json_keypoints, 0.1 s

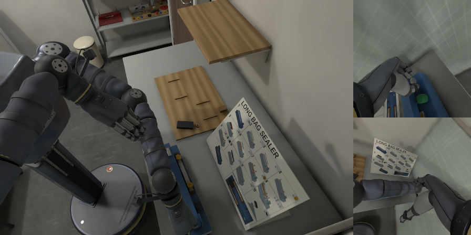R 440 29 439, 0 0 -100, 100 0 0, 96, tips 15 -12 123, 21 106 124, 4 106 125, -13 107 122, -28 104 102. L 648 -128 114, 12 9 -99, -60 80 0, 16, tips 15 -24 124, 15 -66 126, 6 -45 64, -10 -42 57, -22 -41 52. Camera 728 -245 931, -24 55 -80, 95 30 -8
{"right": {"points": [440.1, 28.9, 558.6, 382.1, 28.9, 438.6, 498.1, 28.9, 438.6], "thumb": [14.9, -12.0, 123.1], "index": [21.1, 105.6, 124.2], "middle": [3.9, 106.3, 125.3], "ring": [-12.5, 106.7, 121.6], "little": [-28.1, 104.3, 102.2]}, "left": {"points": [633.6, -138.5, 232.5, 637.0, -113.6, 113.7, 658.7, -142.5, 113.8], "thumb": [15.1, -24.2, 124.3], "index": [14.8, -66.2, 126.0], "middle": [6.5, -44.5, 64.5], "ring": [-9.8, -41.8, 56.8], "little": [-22.0, -41.3, 51.7]}}

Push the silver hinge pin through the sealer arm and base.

{"right": {"points": [440.1, 28.8, 558.6, 382.0, 28.9, 438.6, 498.0, 28.9, 438.5]}, "left": {"points": [630.2, -146.4, 232.8, 633.6, -121.3, 114.1, 655.5, -150.6, 114.1], "thumb": [14.6, -24.9, 124.3], "index": [14.6, -69.2, 125.9], "middle": [6.4, -44.1, 70.3], "ring": [-9.9, -40.1, 62.4], "little": [-21.5, -39.9, 56.7]}}
